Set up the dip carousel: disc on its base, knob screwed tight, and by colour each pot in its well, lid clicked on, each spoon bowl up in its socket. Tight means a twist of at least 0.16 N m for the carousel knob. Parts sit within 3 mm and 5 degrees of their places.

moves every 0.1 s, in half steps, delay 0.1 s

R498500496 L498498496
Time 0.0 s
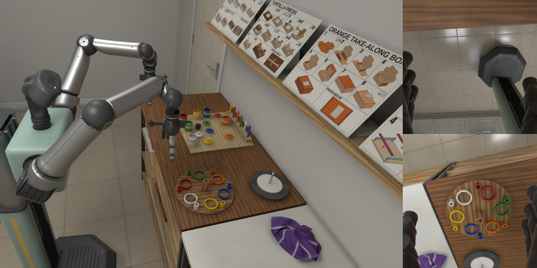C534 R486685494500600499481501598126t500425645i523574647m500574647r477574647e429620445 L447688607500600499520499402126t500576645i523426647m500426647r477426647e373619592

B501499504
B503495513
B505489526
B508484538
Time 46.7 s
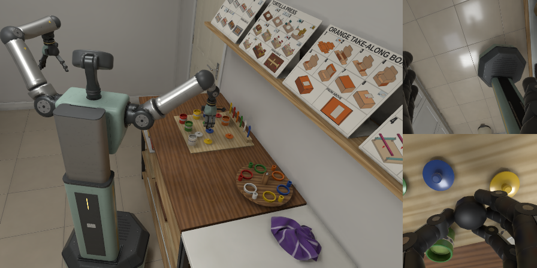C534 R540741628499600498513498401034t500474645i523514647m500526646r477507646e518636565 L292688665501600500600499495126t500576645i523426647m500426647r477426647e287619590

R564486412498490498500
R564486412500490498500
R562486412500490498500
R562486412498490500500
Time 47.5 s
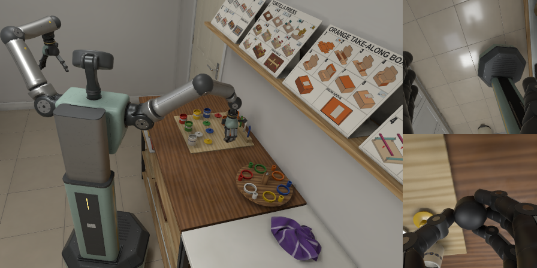C534 R568736590500600498528498404034t500474645i523514647m500526646r477508646e515632544 L292688665501600500600499495126t500576645i523426647m500426647r477426647e288619590

R562486412498490498500
R562486412500488500500
R562488414500488500500
R562488414500490498500
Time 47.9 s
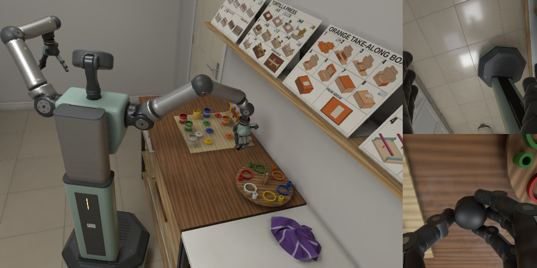C534 R582734571500600498537498407034t500474645i523514647m500526646r477508646e515631541 L292688665501600500600499495126t500576645i523426647m500426647r477426647e288619590

R562488412500490498500
R562486414500490498500
R562486412498490498500
R562488412498490500500
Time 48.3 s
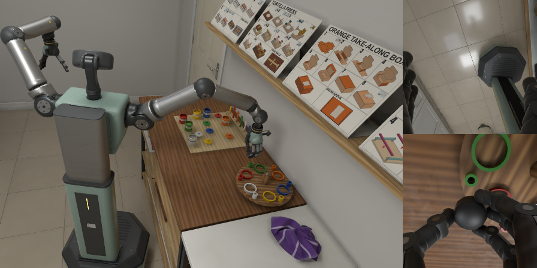C534 R596731552501600498544498410034t500474645i523514647m500526646r477508646e517635541 L292688665501600500600499495126t500576645i523426647m500426647r477426647e288619590

R562488412500490500500
R561488416500490498500
R555488421500492498500
R542490436500494498500i500493497m500494498r500496499
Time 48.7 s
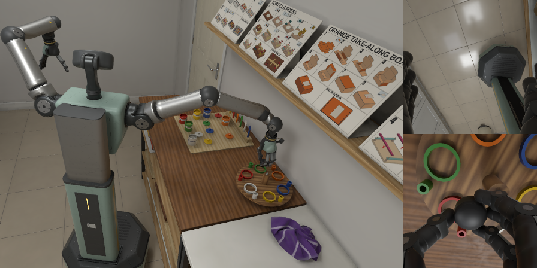C534 R610729534501600498550498414034t500474645i523514647m500526646r477508646e524644542 L292688665501600500600499495126t500576645i523426647m500426647r477426647e288619590

R530492455500494498500
R514494477
Ri500494498
hold
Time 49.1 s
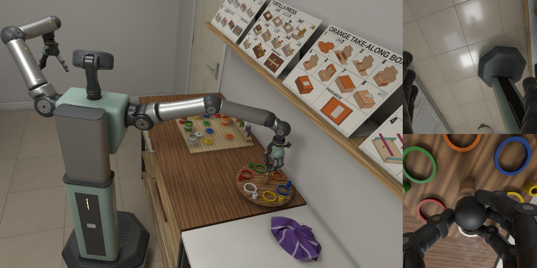C534 R616728526501600498553498415034t500474645i523514646m500526646r477508647e529654541 L292688665501600500600499495126t500576645i523426647m500426647r477426647e288619590

hold
hold
hold
R498502498
R496504498502500502500
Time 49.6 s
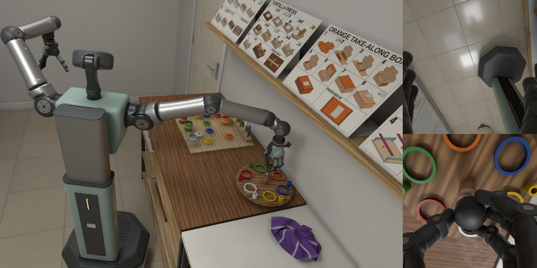C534 R616728526502600498553497415034t500474645i523514646m500526646r477508647e529653541 L292688665501600500600499495126t500576645i523426647m500426647r477426647e288619590

R494508499
R494508497502500502500
R496508496502500502500
R496508496502500502500
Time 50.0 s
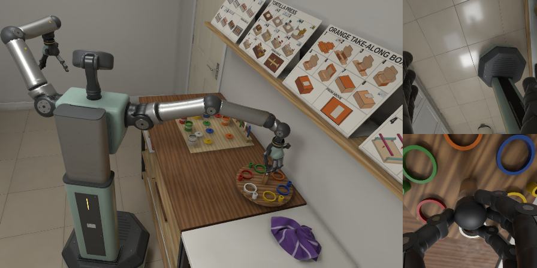C534 R615730526500600499553499415034t500474645i523514646m500526646r477508647e529654540 L292688665501600500600499495126t500576645i523426647m500426647r477426647e288619590

R498508498
R498508498
R498510498
R496510498
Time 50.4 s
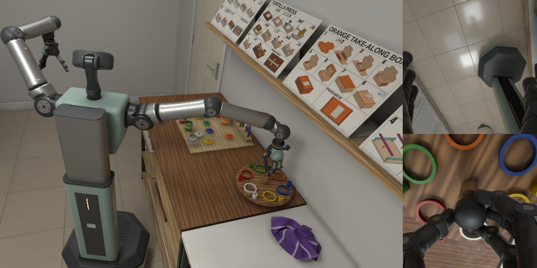C534 R615732526499600500553500415034t500474645i523514646m500526646r477508647e529656540 L292688665501600500600499495126t500576645i523426647m500426647r477426647e288619590

R498508496
R498498498t500513496i500494498m500494499
hold
hold
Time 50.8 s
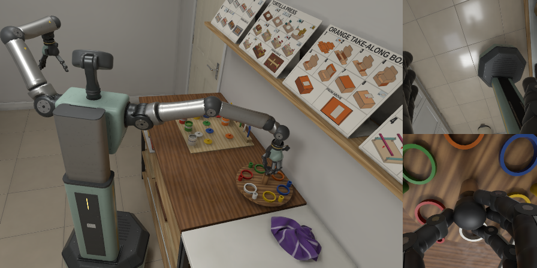C534 R615733526500600500553500415034t500474645i523513646m500525646r477507647e529656540 L292688665501600500600499495126t500576645i523426647m500426647r477426647e288619590

hold
hold
hold
R498498496500544500500t500511497i500496499m500495499r500497499
R498498496500588500500
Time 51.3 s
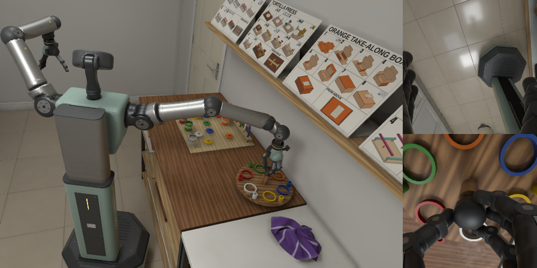C534 R615733526499600500553500415034t500474645i523513646m500525646r477507647e529656540 L292688665501600500600499495126t500576645i523426647m500426647r477426647e288619590

R496498496500604500500i500495498
R496498496500606500500t500513496i500494498m500494499r500496498e513534511
R498500496500606500500t500515496
R496498496500604500500t500516495i500494498m500493499r500495498
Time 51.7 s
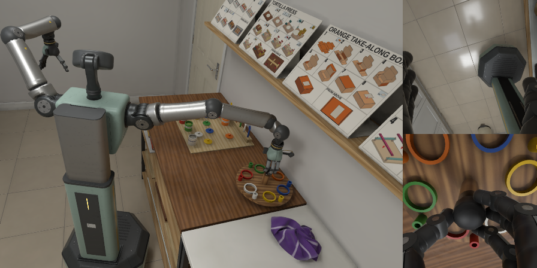C534 R615733526499600500484500401034t500473645i523513646m500525646r477507646e531661541 L292688665500600500600500495126t500576645i523426647m500426647r477426647e288619590

R495498494500604500500
R495500494500606500500r500496498
R495500494500604500500e512548517
R495500494500606500500
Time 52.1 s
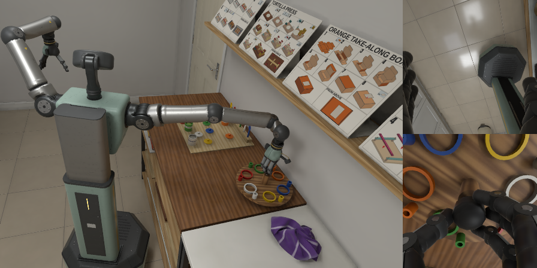C534 R615733526500600500419500442034t500473645i523513646m500525646r477506646e534669544 L292688665500600500600500495126t500576645i523426647m500426647r477426647e288619590

R495500494500606500500
R495500494500604500500
R495500494500604502500e502510500
R495500494500604502500
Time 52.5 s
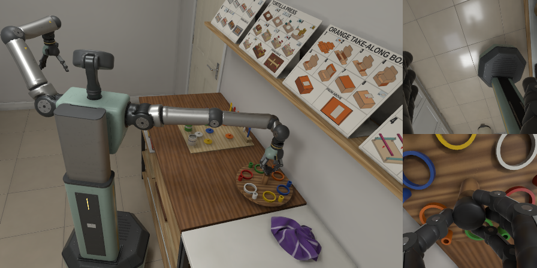C534 R615733527500600500402500518034t500473645i523512646m500525646r477506646e535676547 L292688665500600500600500495126t500576645i523426647m500426647r477426647e287619590

R495500494500604500500e500500500
R495500494500606500500
R495500494500606500500e500500500
R495500494498606500500
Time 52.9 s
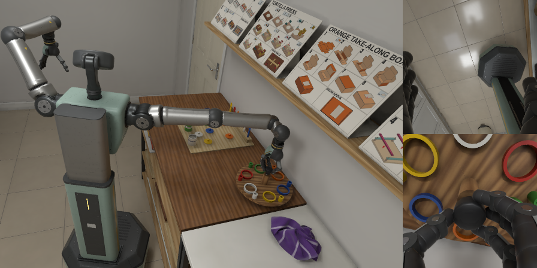C534 R615733526500600500444500583034t500474645i523513646m500525646r477507646e535676546 L292688665500600500600500495126t500576645i523426647m500426647r477426647e288619590

R493500495500604500500e500500500
R493500495500604500500
R493500495500604500500e500500500
R495500494500606502500e500500498
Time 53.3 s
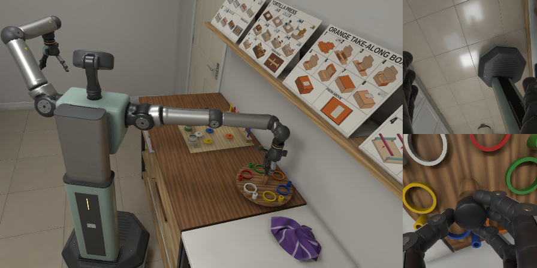C534 R616733526500600500519500598034t500475645i523514646m500526646r477508646e535676546 L292688665500600500600500495126t500576645i523426647m500426647r477426647e288619590

R496500496500606502500t500514495m500491497r500494498
R496500496498604500500e500500502
R496500496498606500500
R496500496500604500500e498496502
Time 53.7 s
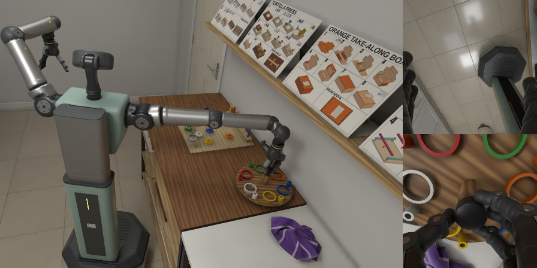C534 R615733526499600500584501554034t500475645i523514646m500526646r477508646e535676546 L292688665501600500600499495126t500576645i523426647m500426647r477426647e288619590

R496500496500604500500
R498498496500596500500e500494498
R498494496500560500500
R498490496500520500500
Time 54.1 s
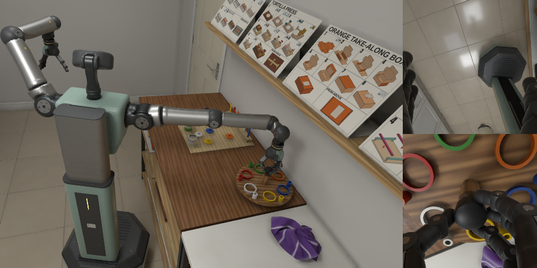C534 R615733526499600500598501481034t500475645i523514646m500526646r477507646e535676546 L292688665501600500600499495126t500576645i523426647m500426647r477426647e287619590

hold
hold
hold
R497494494t500507498i500496499m500496499r500498499
R497498494t500499500i500499500m500499500r500499500
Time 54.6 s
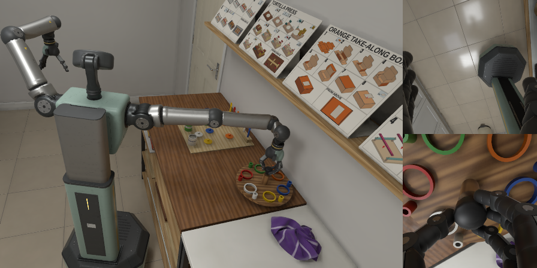C534 R615733526499600500596501471034t500475645i523514646m500526646r477507646e535675546 L292688665500600500600500495126t500576645i523426647m500426647r477426647e288619590

Ri500501500m500501500r500501500
hold
R498498496500500500500t500500499i500502500m500501500r500502500
R498498496500492500500t500499500i500502500m500502500r500502500
R496498496500452500500t500495500i500507500m500505500r500506500
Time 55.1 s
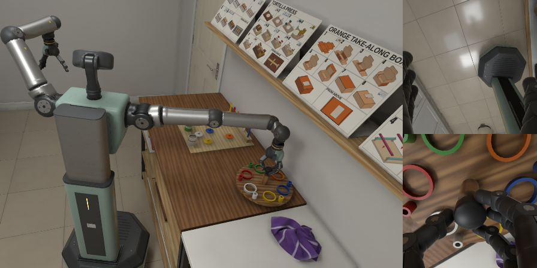C534 R615733526499600500596501471037t500472645i523515646m500527646r477508646e535676546 L292688665501600500600499495126t500576645i523426647m500426647r477426647e288619590

R496498496500412500500t500491500i500515500m500509500r500515500
R496498498500394500500i500519500m500508501r500518500e491456491
R496496498500390500500t500495500i500513500r500516500
R496494498500390498500t500499500i500504500m500501500r500511500
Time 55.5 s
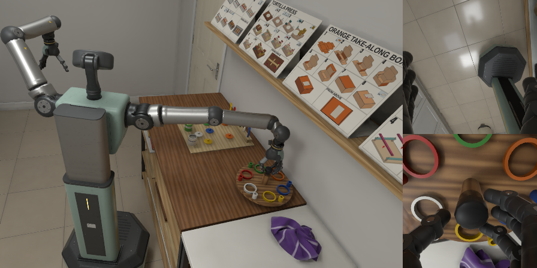C534 R615734525499600500597501525051t500466645i523528646m500535646r477521646e534670545 L292688665500600500600500495126t500576645i523426647m500426647r477426647e288619590

R498496498500390498500t500501500i500499500m500499500
R500498498500392500500t500502500m500498500
R500498498500392500500t500502500m500498500
R500498498500392500500m500497500
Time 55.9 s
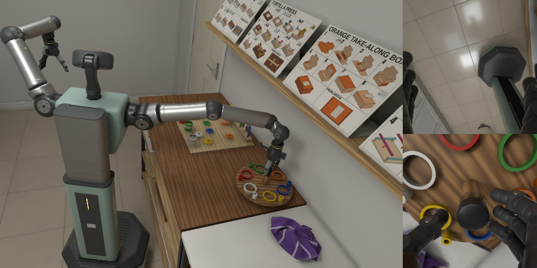C534 R615733525499600499547501588053t500465645i523532646m500535646r477531646e531661541 L292688665501600500600499495126t500576645i523426647m500426647r477426647e288619590

R500498498500394500500m500497500
R498496498500392500500m500497500
R498496498502392500500
R500496498502392500500
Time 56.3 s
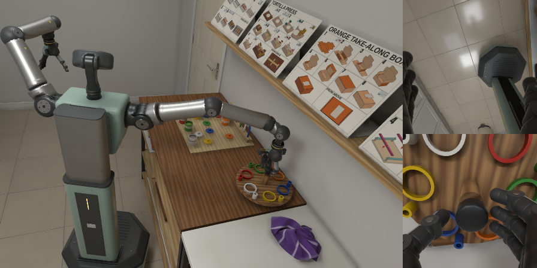C534 R615733525499600499467501594049t500466645i523532646m500533646r477531646e529656540 L292688665500600500600500495126t500576645i523426647m500426647r477426647e288619590

R500498500502392500500
R498498500500392498500
R498498498500392498500
R498496500502392500500
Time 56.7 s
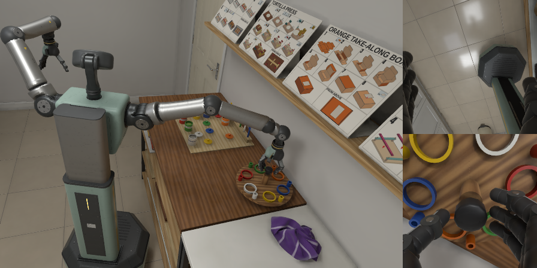C534 R615733526499600499408500540048t500466645i523532646m500532647r477531646e529654539 L292688665500600500600500495126t500576645i523426647m500426647r477426647e288619590

R498498500502394500500
R498500500500392500500
R498498498500392500500
R496498498502394500500
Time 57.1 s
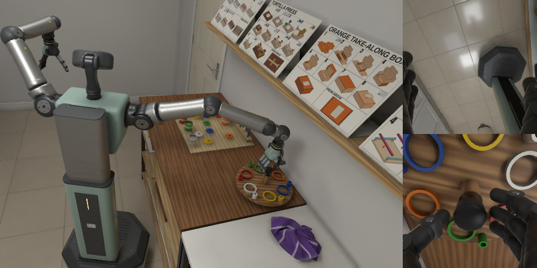C534 R615733526499600499409499459048t500466645i523532646m500532647r477531646e529655539 L292688665501600500600499495126t500576645i523426647m500426647r477426647e288619590

R496498498502394500500e507526487
R496498498502392500500
R496498498500392500500t500501500i500498500m500498500r500499500
R496498498500392500500t500505500i500495500m500495500r500495500
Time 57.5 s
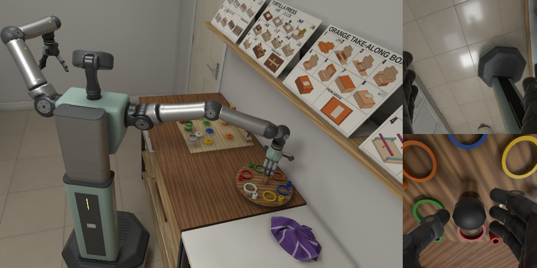C534 R615733526499600500468500405048t500466645i523532646m500532647r477531646e530660536 L292688665501600500600499495126t500576645i523426647m500426647r477426647e288619590

R496498498502400500500t500508500
R496498498502438500500t500505500i500495500m500495500r500495500
Rt500505500i500495500m500495500r500495500
Rt500505500i500495500m500500501r500495500
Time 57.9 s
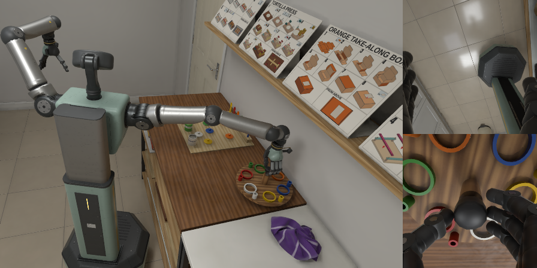C534 R615733526499600500534500406038t500472645i523527646m500527647r477527646e531665534 L292688665501600500600499495126t500576645i523426647m500426647r477426647e288619590

Rt500502500i500500499m500499500r500501500
Rt500505499i500499500m500496499r500500499
R498498498t500508497i500498499m500493498r500498499
R498498498500524500500t500509497i500497499m500493498r500496499
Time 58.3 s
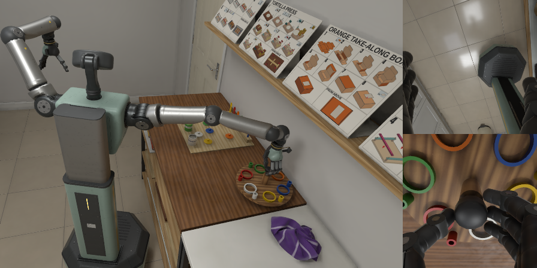C534 R615733526499600500535500406035t500474645i523524646m500527647r477524646e531665534 L292688665501600500600499495126t500576645i523426647m500426647r477426647e288619590

R500498500500568500500t500510497i500496499m500491498r500495499
R500498500500598500500r500497500
R500496498500606500500r500498500
R500498496500606500500i500498500m500490498
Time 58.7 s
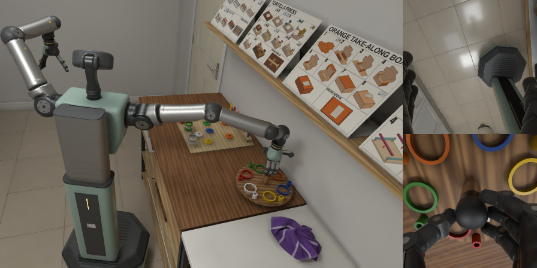C534 R615733527499600500482500402034t500475644i523520645m500527647r477520645e531662536 L292688665501600500600499495126t500576645i523426647m500426647r477426647e288619590

R500498496500608500500r500499500
R500496496500608498500
R499498494498608498500
R499498494498606500500
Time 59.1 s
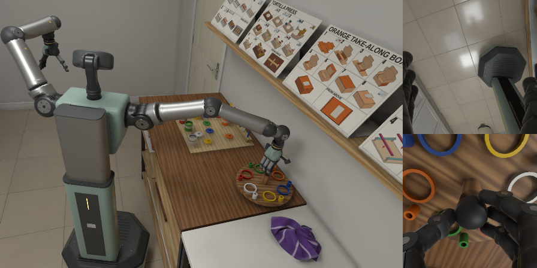C534 R615733526500600500416500446034t500475644i523519645m500527647r477519645e529656538 L292688665500600500600500495126t500576645i523426647m500426647r477426647e288619590

R497498494500606500500
R497498494500606500500
R495498494500608500500
R495498494500608500500
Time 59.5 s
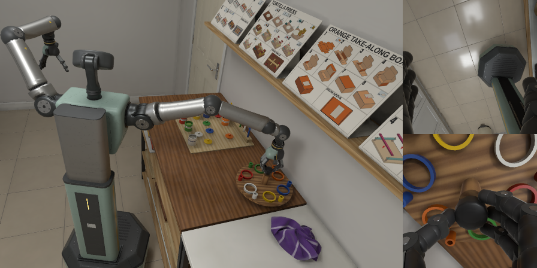C534 R616734526499600500403499524034t500475644i523519645m500527647r477519645e529654539 L292688665500600500600500495126t500576645i523426647m500426647r477426647e288619590

R493498495500606500500
R493498495500606500500
R493498495500608500500
R493498495500608502500e507514505
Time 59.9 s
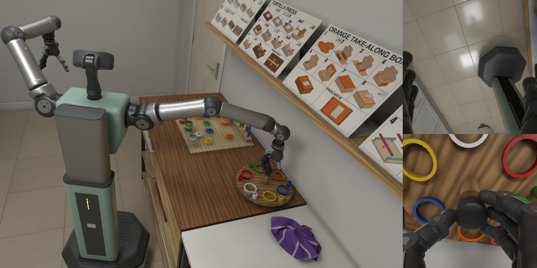C534 R616734526500600500451500587034t500475644i523519645m500527647r477519645e529655539 L292688665500600500600500495126t500576645i523426647m500426647r477426647e288619590

R492498497500608502500
R492498497500608500500
R494498499500606500500t500509498m500488497r500499500
R494498499500608502500
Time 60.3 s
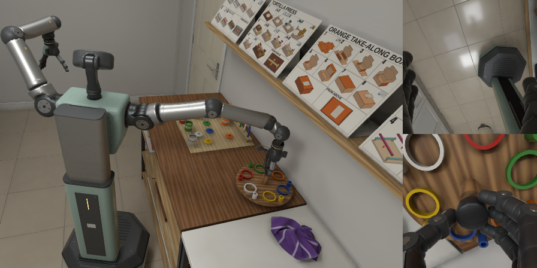C534 R615733525500600500530500595034t500476644i523519645m500528647r477519645e530658540 L292688665500600500600500495126t500576645i523426647m500426647r477426647e287619590

R494498499500608502500
R494498501500606500500
R496500500500606500500t500507498i500499500m500489498
R496500500500606500500t500504499m500495499
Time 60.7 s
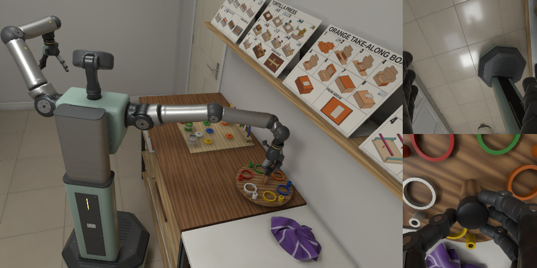C534 R615733526499600500590500543034t500477645i523519645m500528647r477518645e533666543 L292688665501600500600499495126t500576645i523426647m500426647r477426647e287619590

R496500500500608500500t500501500i500501500m500500501
R498500498500582500500t500499500m500501500r500501500
R498500498500540500500
Rt500499499i500502500m500501499r500502500
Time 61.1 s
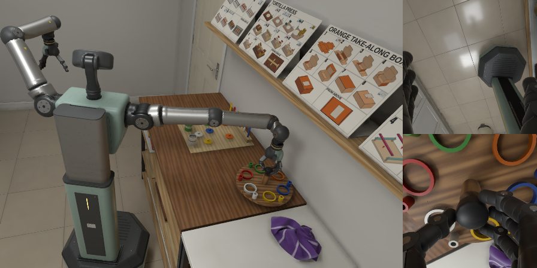C534 R614734526500600500597500477037t500475645i523519645m500530648r477518645e535674546 L292688665501600500600499495126t500576645i523426647m500426647r477426647e287619590

Rt500499500i500502500r500502500
Rt500495500i500506500m500505500r500506500
Rt500491500i500509501m500506500r500510501
R498496498t500492500i500509501m500504500r500510501
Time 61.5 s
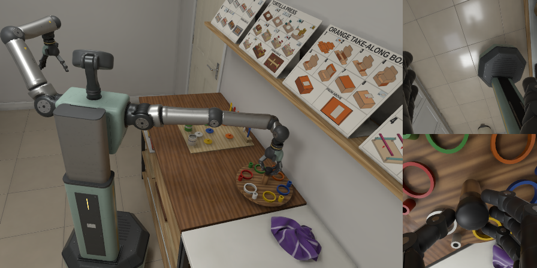C534 R615734526500600500597500476042t500473645i523523645m500533647r477522645e535674546 L292688665500600500600500495126t500576645i523426647m500426647r477426647e288619590

Rt500496500m500500499
hold
Rm500497499
Ri500501500m500498500r500501500
hold
R496498496500492500500
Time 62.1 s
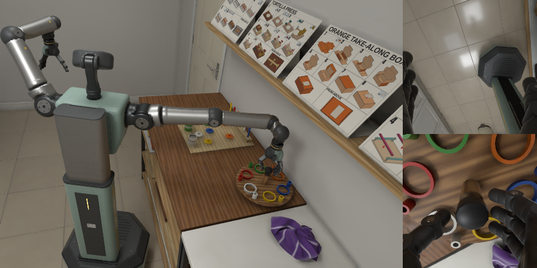C534 R615734526500600500597500476048t500467645i523530646m500533646r477530646e535674546 L292688665500600500600500495126t500576645i523426647m500426647r477426647e288619590

R496498496500456500500
R498496498500414500500
R498496498500396500500
R498496496500392500500
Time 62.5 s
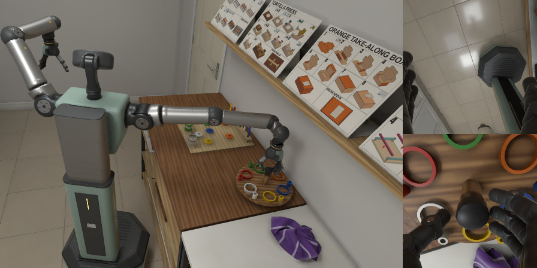C534 R614734526499600500600501510047t500467645i523531646m500532646r477531646e534671545 L292688665500600500600500495126t500576645i523426647m500426647r477426647e288619590

R498498496500392500500
R498498498500394500500
R500498498500392500500
R500496498500392500500
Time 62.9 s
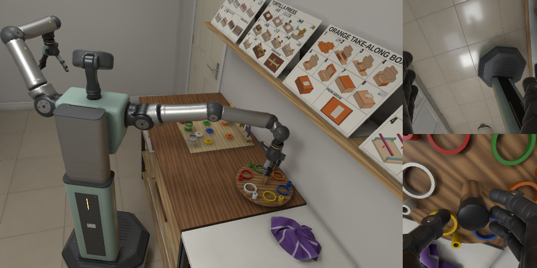C534 R614734526499600500561501579047t500467645i523531646m500532646r477531646e532663542 L292688665501600500600499495126t500576645i523426647m500426647r477426647e287619590

R500498498500392500500
R500498498502394498500
R500496498502394498500
R498496500500394500500
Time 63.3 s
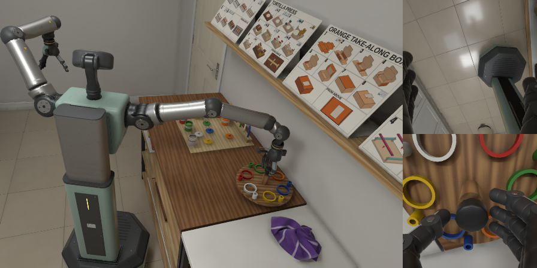C534 R615734526499600499484500599047t500467645i523531646m500532646r477531646e530657540 L292688665500600500600500495126t500576645i523426647m500426647r477426647e288619590

R498498500500392500500
R498500500500394500500
R500496498502394500500
R498496498502392500500
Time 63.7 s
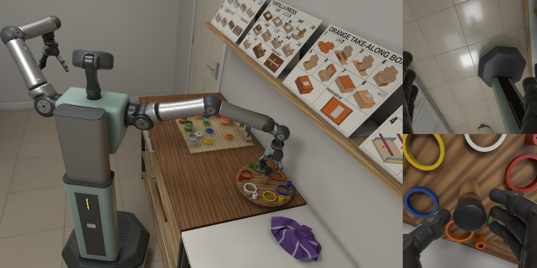C534 R615734526499600499417500556047t500467645i523531646m500532646r477531646e529654539 L292688665501600500600499495126t500576645i523426647m500426647r477426647e288619590

R498498500502394498500
R498498500500396498500
R498498498500394500500
R498498498500394500500
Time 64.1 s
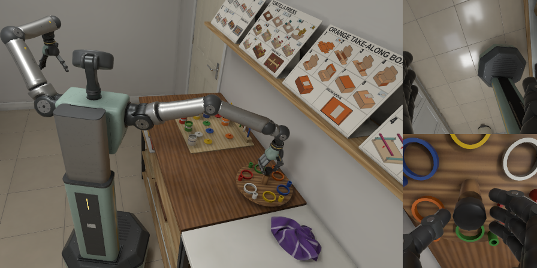C534 R615734526500600500403500478047t500467645i523531646m500532646r477531646e529654539 L292688665501600500600500495126t500576645i523426647m500426647r477426647e288619590

R496498500502394500500
R496498500502394500500e507526489
R496498498500392500500
R496498496500392500500t500501500i500499500m500499500r500499500
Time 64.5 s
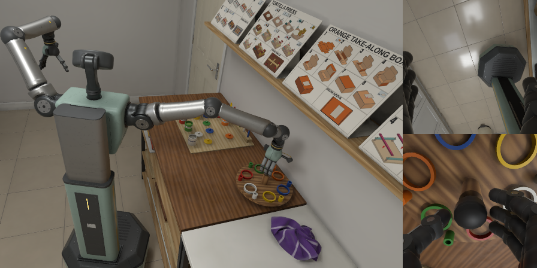C534 R615734526500600500449500414047t500467645i523531646m500532646r477531646e530658538 L292688665501600500600499495126t500576645i523426647m500426647r477426647e288619590

R496498498502394500500t500505500i500496500m500495500r500496500
R496498498502402500500m500492500
R496498498500438500500t500505500i500496500m500495500r500496500
Rt500505500i500496500m500501500r500496500
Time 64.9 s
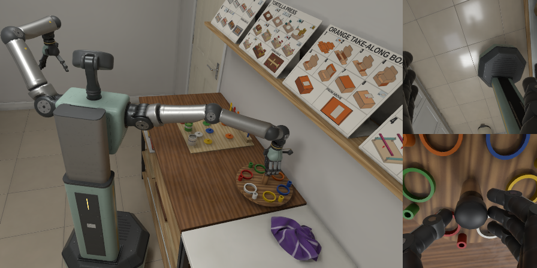C534 R615734526499600500526500404040t500470645i523528646m500528646r477528646e531663535 L292688665501600500600499495126t500576645i523426647m500426647r477426647e288619590

Rt500505500i500496500r500496500
Ri500496500m500501500r500496500
Rt500502499i500501500m500497499r500501500
Rt500505498i500499500m500495499r500499500
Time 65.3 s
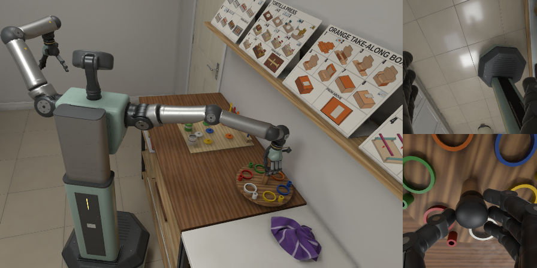C534 R615733526499600500535500406037t500475645i523524646m500529647r477524646e531664535 L292688665501600500600499495126t500576645i523426647m500426647r477426647e288619590

R500498498500524500500t500503499i500501500r500501500
R500498498500568500500t500504499i500499500m500495500r500499500
R500498498500598500500
R500498498500608500500t500505499i500498500r500498500
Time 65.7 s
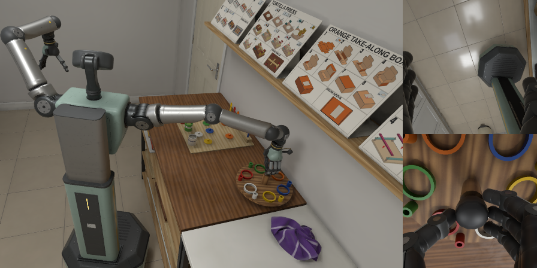C534 R615734526499600500513500401035t500475644i523524646m500528646r477524646e531663536 L292688665501600500600500495126t500576645i523426647m500426647r477426647e288619590

R500498498500606498500t500506499m500495499
R500498496500606498500t500507498i500498500m500494499r500498500
R499498494500608500500t500508497i500498499r500498499
R499498494500606500500t500510497i500498499m500493498r500498499
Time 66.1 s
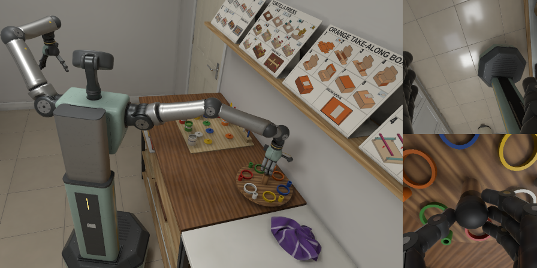C534 R615734527500600500436500423035t500475645i523522646m500528647r477522646e529657538 L292688665500600500600500495126t500576645i523426647m500426647r477426647e288619590

R497498494500608500500
R497498494500608500500i500498500m500492499r500498500
R495498494500608500500t500511497
R495498494500608500500
